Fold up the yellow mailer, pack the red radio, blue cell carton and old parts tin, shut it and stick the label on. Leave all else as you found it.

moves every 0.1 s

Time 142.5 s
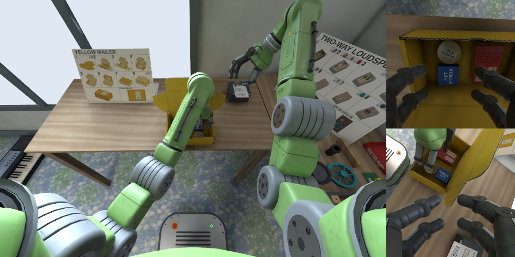C556 R543597375450586504453469583021t519480645i518517644m482516644r482483644e559569301 L505643355500598517400501498063t519539646i518460647m482461646r482538646e470610281 E500555

R467485512477527518500t500494502 L485448507511499499500
R461501513477524516500e497522522 L480448510514497497500t500501500r500501500e491483494
R464508512480520514500i500501500r500498500e496532519 L477449511512491491500e488481495
R472510508485515510500e496522511 L477450511508484484500e487485503
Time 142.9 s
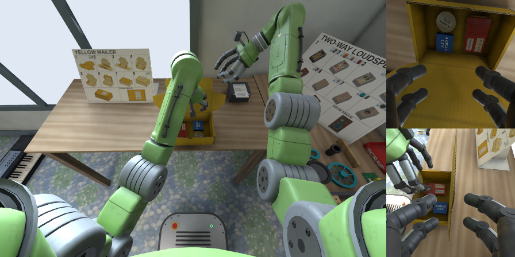C556 R527595381429571498494497600036t519474647i518526647m482525647r482474647e559574309 L497617360507593536401512489065t519540647i518460647m482460647r482540647e466602279 E500555

R484507504492508506500e497511505 L479453511502479477500e486487512
Re499506503 L480456511496476472500e483485519
L480459511490474470500e481481524
L479463511485475470500
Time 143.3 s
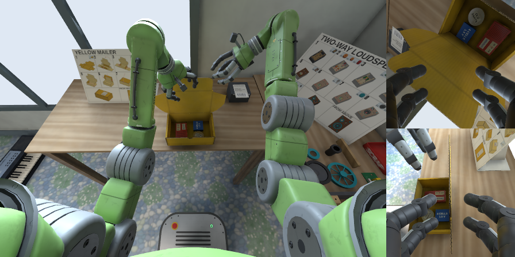C556 R524597382427568498498501600036t519474647i518526647m482525647r482474647e558577310 L489599366532588535425546452065t519541647i518460647m482460647r482540647e458596286 E500555

L477472513481476472500
L474483514477477473500
Re500501502 L471495517474478475500e473480525
L468504519471479478500
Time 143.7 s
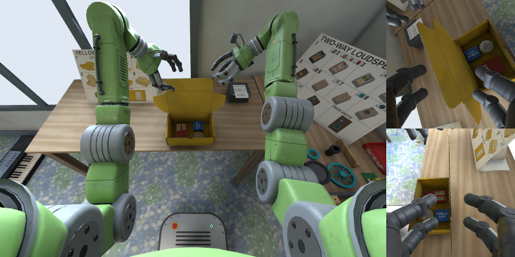C556 R524597382427568498498501600036t519474647i518526647m482526647r482474647e558578310 L480593372553582520462545419065t519541647i518460647m482460647r482540647e447583294 E500555

L468509520469479480500
L470509519470480482500e474488530
L475507514475484487500e478499529
L483505509481488491500e484500522
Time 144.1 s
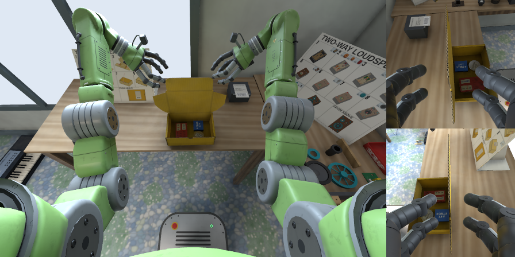C556 R524597382427568498499501600036t519474647i518526647m482526647r482474647e559577310 L466596380571570501498504400065t519541647i518460647m482460647r482540647e437576305 E500555

L492502504490493495500
hold
hold
hold
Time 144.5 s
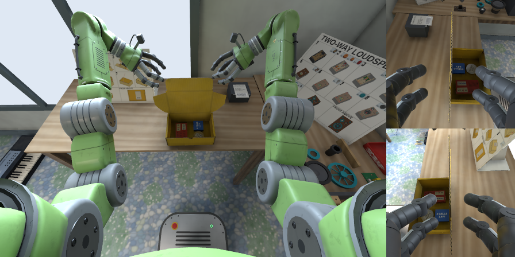C556 R524597382427568498498501600036t519474647i518526647m482526647r482474647e558577310 L465597381573568501502499400065t519541647i518460647m482460647r482540647e434576308 E500555

hold
L500500499
hold
L501500498
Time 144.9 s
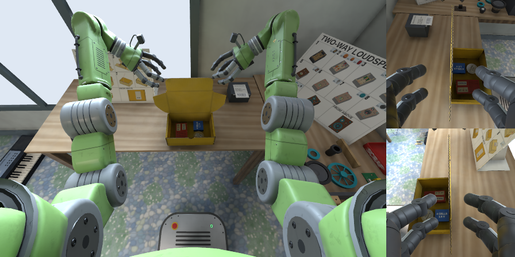C556 R524597382427568498498501600036t519474647i518526647m482526647r482474647e559577310 L465597381573568501502499400065t519541647i518460647m482460647r482540647e435576308 E500555

L501500498
R500499498
hold
hold
R495504498501500500500t500505500i500494500m500495500r500505500 L505504498501500500500t500495500i500505500m500505500r500495500
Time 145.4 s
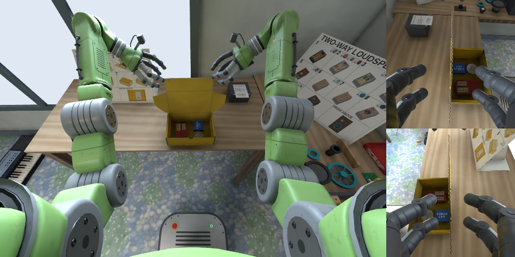C556 R524597382427568498498501600036t519474647i518526647m482525647r482474647e559577310 L466597381573568501502499400065t519540647i518460647m482460647r482540647e435576308 E500555

R490510497503500500500 L511509498503500500500
R485515497t500505500m500495500r500505500e497510499 L516513498t500495500i500505500m500505500r500495500e507522500
R482515498t500506500i500494500m500495500r500505500 L518515498501500500500t500495500i500505500m500505500r500495500
R485514498501500500500t500505500i500494500m500495500r500505500 L516515499t500495500i500505500m500505500r500495500
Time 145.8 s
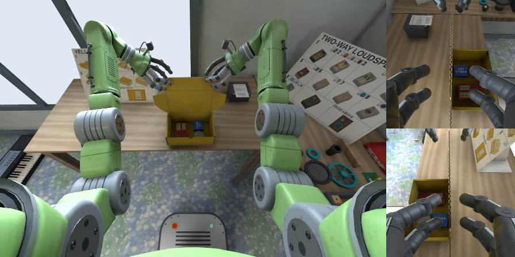C556 R517602382427568500498498600022t519481647i518519647m482519647r482480647e555582308 L473603381573568502502502400052t519534647i518466647m482466647r482534647e438584307 E500555

R490510498t500505500i500494500m500495500r500505500 L512510500t500495500i500505500m500505500r500495500
R494505498t500505500i500494500m500495500r500505500 L507506499t500495500i500505500m500505500r500495500
Rt500505500i500494500m500495500r500505500e498508506 L503502498t500495500i500505500m500505500r500495500
R500500498t500505500i500494500m500495500r500505500 Lt500495500i500505500m500505500r500495500
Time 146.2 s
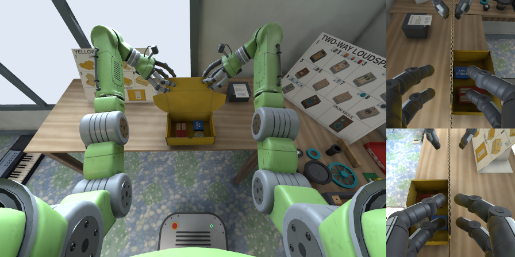C556 R515605382427568500498498600009t519488647i518512647m482514647r482486647e554585308 L475605381573568503502502400041t519528647i518471647m482471647r482529647e439587306 E500555

Rt500505500i500494500m500495500r500505500e500504505 Lt500495500i500505500m500505500r500495500
Rt500505500i500494500m500495500r500505500 Lt500495500i500505500m500505500r500494500
R500499499t500505500i500495500m500495500r500505500 Lt500495500i500505500m500505500r500495500
Rt500501500i500499500m500495500r500505500 Lt500495500i500505500m500505500r500495500
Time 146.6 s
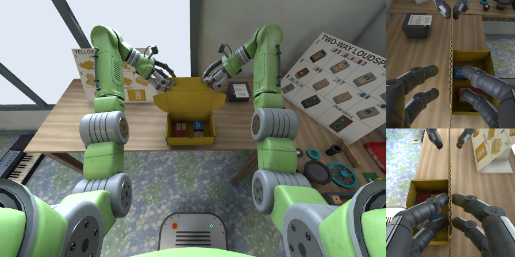C556 R515605382427568500498498600000t519492647i518508648m482508647r482490647e554586308 L475605381573568503502502400029t519522647i518477647m482477647r482523647e439587306 E500555

Rt500502499i500496498m500499499r500502499 Lt500495500i500505500m500505500r500494500
Rt500514492i500478488m500482490r500519490 Lt500495500i500505500m500505500r500495500
Rt500527484i500462474m500467477r500535477 Lt500495500i500505500m500505500r500494500
Rt500533476i500453460m500458465r500544464 Lt500495500i500505500m500505500r500494500
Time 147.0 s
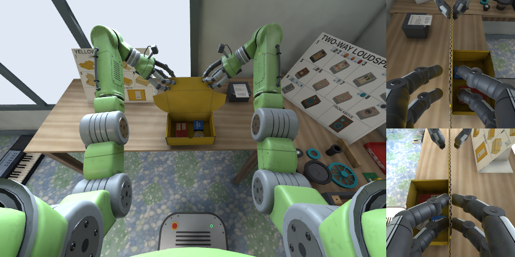C556 R515605382427568500498498600000t519494646i518506647m482505645r482493646e554586308 L475605381573568503502502400017t519515647i518482647m482482647r482517647e439587306 E500555

Rt500532477i500454461m500459467r500543465 Lt500495500i500505500m500505500r500494500
Rr500542466 Lt500495500i500505500m500505500r500494500
R501498498502500500500 L500499498502500500500t500495500i500505500m500505500r500494500
R501499494509500500500m500460468 L500500494510500500500t500495500i500505500m500506500r500494500
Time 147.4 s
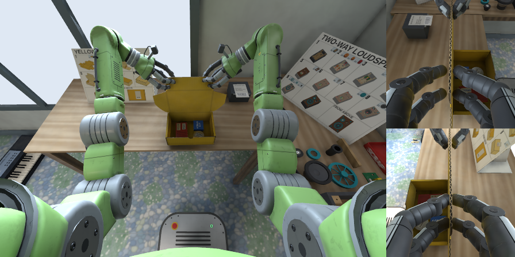C556 R515605382427568502498495600000t519495645i518506647m482505645r482493646e554587307 L475605381573568505502505400005t519509647i518488647m482488647r482510647e439587306 E500555

R501500489518500500500 L501501489518500500500t500495500i500505500m500506500r500494500
R501501485525500501500 L501501485525500501500t500495500i500505500m500506500r500499500
R500503484530499501500 L501502485530500501500t500499500i500501500m500503500r500497499
R500506484534499501500t499530479i500454462 L501506485533500501500t500488493i500520490m500518490r500479489
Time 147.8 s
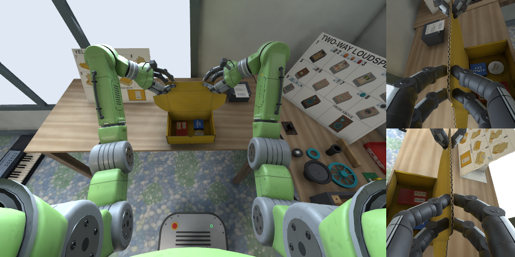C556 R515606378427563525499462593000t519495645i518507647m482505645r482493646e554604295 L475606377572563528502538408000t519507647i518490648m482493647r482510648e440604293 E500555

R500509485537499501500 L501509486536501501500t500476484i500536476m500533477r500461474
R500512486540499501500 L501512487540501501500t500468476i500545463m500542464r500453460
R500515487542499501500 L501514487542501500500t500470478m500541466r500454461
R500517489544499502500 L501516488544501500500r500455462
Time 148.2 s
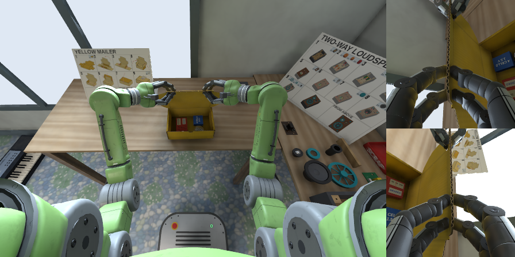C556 R515611372426534558499413549000t518495645i518507647m482505645r482493646e552627274 L475611372572533561501587451000t519504645i518492646m482495645r482507646e443627272 E500555

R500519491545499502500 L501518491544500501500t500471479r500455463
R500520495542500501500 L501519495541500501500
R500520499538500501500 L501520499537501501500
R500519503532500501500 L500519502532500500500
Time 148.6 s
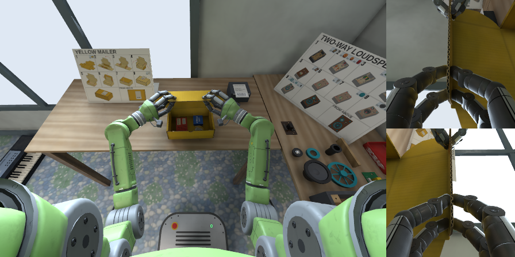C555 R515617371425499566500400498000t518495645i518507647m482505645r482493646e550640257 L475617371572499569499600502000t519504645i518492646m482494645r482506646e446640255 E500555

R500518506527500501500 L500518504526500500500
R500517507522500501500 L500517506522500500500
R500515508519501501500 L500516507519501500500r500457464
R500514509516500501500 L500515508516501500500
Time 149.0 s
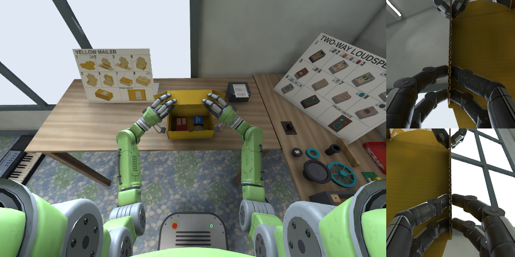C555 R515622374426472561500409459000t518495645i518506646m482506645r482494645e550644259 L475622373572472564499591542000t519504645i518492646m482492646r482504646e446644258 E500555

R500512508513500501500 L500513507512501500500r500459465
R500509506506500501500t500530479i500454460r500540467 L500510505506501500500
R500505503499500501500 L500507502499501500500
R500500497489500500500 L500501496489501499500m500544465r500460467
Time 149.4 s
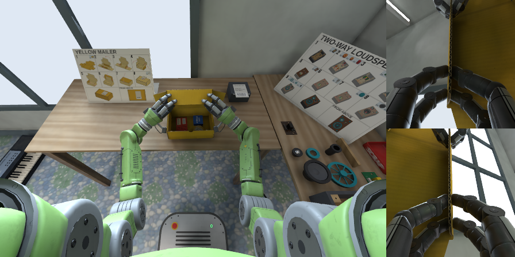C555 R515623375426467559501412452000t518494645i518506646m482507645r482495645e550644263 L475623374572467561498587548000t518504645i518492646m482491646r482503645e445644261 E500555

R500494493479499499500i500455462r500539468 L501495492479501499500
R500487492472499500500 L501488491471501499500
R500482493467500500500 L501483492466501498500
R500479497463500499500 L501479496463501498500
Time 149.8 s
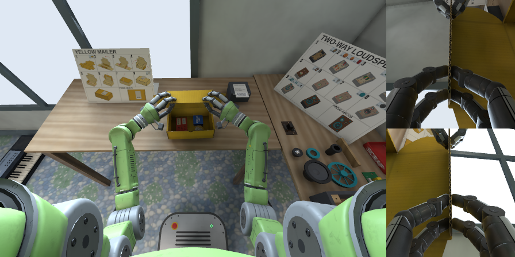C556 R515618371425495566500400493000t518494645i518506646m482506645r482494645e550642256 L475618371572495569500600507000t518504645i518492646m482493645r482504646e446642254 E500555

R499477500460500499500 L501477499461501498500
R499479503461500499500 L500479502461500499500
R500482505463500498500 L500482504463500499500
R500488504474500498500 L500487504474500499500
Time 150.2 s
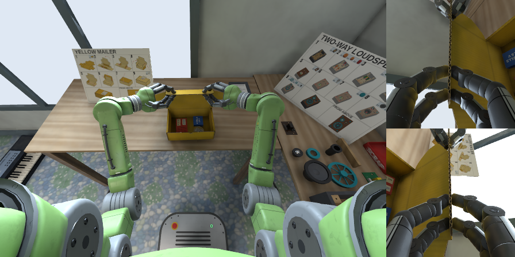C556 R515611373425532559499411546000t518494645i518506646m482506645r482494645e552632269 L475611372572531562501589454000t519504645i518492646m482493645r482504646e444632266 E500555

Lr500459465
hold
R500498497500500500500
hold
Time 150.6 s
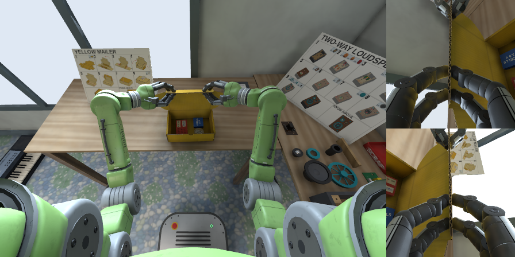C556 R515610372426535557499414551000t518494645i518506646m482506645r482494645e552629272 L475611372572534560501586449000t519504645i518492646m482493645r482505646e443630270 E500555

hold
hold
R501501500
L499498499
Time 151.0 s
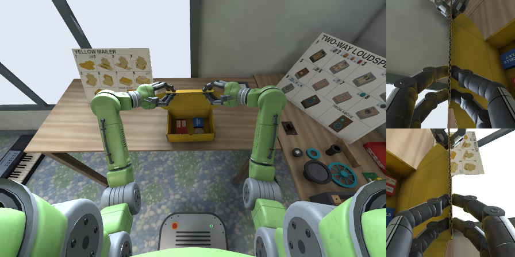C556 R515610373426535557499414551000t518494645i518506646m482506645r482494645e552629272 L475611372572534560501586449000t519504645i518492646m482493645r482505646e443630269 E500555

L499497499500500500500
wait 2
Rt500528482i500457466m500462472r500538471 Lt500473482i500540469m500540471r500461470
Rt500513493i500478488m500481490r500519490 Lt500487493i500521489m500520490r500480489
Rt500499500i500499500m500499500r500500501 Lt500501500i500501500m500501500r500499500
Rt500499500i500501500m500501500r500499500 Lt500501500i500499500m500499500r500501500
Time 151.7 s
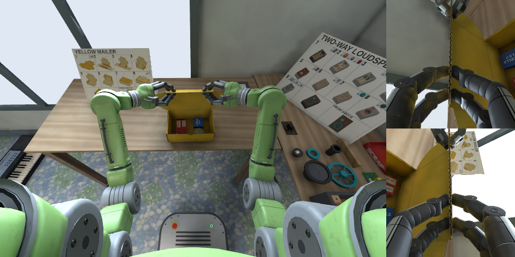C556 R515610373426535557499414551000t518493646i518507647m482507645r482493646e552629272 L475611372572535560501586449000t519506646i518492646m482493646r482506647e443630270 E500555

Rt500499500i500501500m500501500r500499500 L500498498t500501500i500498500m500498500
Rt500499499i500501499m500501499r500499499 Lt500500499i500498500m500498500r500500499
Rt500496499i500502499m500503499r500497499 Lt500502499i500496500m500496500r500502499
Rt500490500i500511499m500510500r500490500 Lt500510500i500491500m500490500r500511499
